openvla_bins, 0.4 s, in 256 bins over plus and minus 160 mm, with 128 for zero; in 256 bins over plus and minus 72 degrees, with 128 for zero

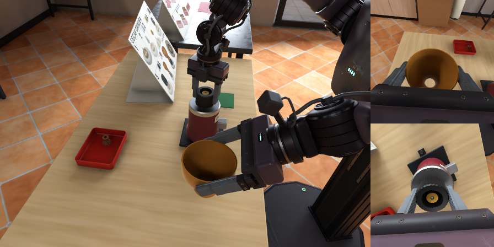R 62 -85 810, -2 75 66, 87 35 -36, 58. L 39 72 458, -83 32 45, 15 -66 74, 94. Base. Camera 641, 2 -75 -67

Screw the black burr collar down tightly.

128 128 128 127 179 174 112 128 128 128 128 128 128 205 128 128 128
